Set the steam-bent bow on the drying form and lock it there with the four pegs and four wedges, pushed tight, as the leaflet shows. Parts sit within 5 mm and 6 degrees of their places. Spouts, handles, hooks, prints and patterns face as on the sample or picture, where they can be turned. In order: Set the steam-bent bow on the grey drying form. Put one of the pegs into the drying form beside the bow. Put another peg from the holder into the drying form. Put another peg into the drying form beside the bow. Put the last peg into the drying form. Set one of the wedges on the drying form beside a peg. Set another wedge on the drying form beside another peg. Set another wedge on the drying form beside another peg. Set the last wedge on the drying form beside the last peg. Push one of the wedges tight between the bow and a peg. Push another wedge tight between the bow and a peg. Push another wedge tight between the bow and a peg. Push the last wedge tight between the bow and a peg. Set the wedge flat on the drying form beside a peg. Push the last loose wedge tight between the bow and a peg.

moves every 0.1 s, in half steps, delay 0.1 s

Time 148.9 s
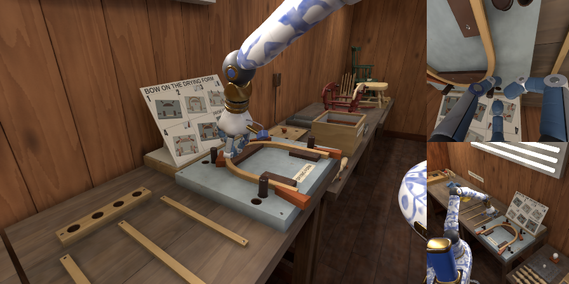C522 R514568398494595530403502474010t500500647i516510608m483509608e570465335

R600512411506460491500
R598514413508460491500
R600514413508460491500
R598514413508460489500
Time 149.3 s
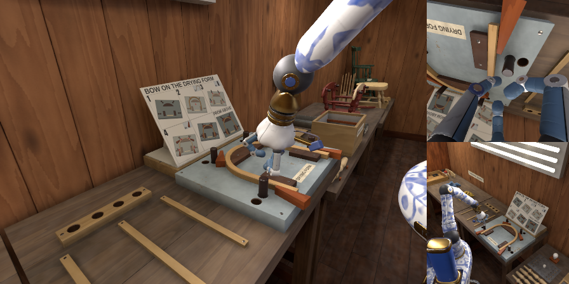C522 R535571380489594533415508447010t500500647i516510608m483509608e587453326

R593512416508462489500
R586514421508464491500
R569518443505472493500
R549524464503480494500
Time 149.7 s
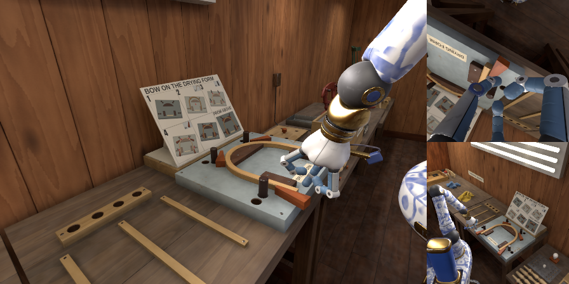C522 R552574364485593534432516428010t500500647i516510608m483509608e601449318

R525530486503490496500
R508528501
R499518504
R499508504
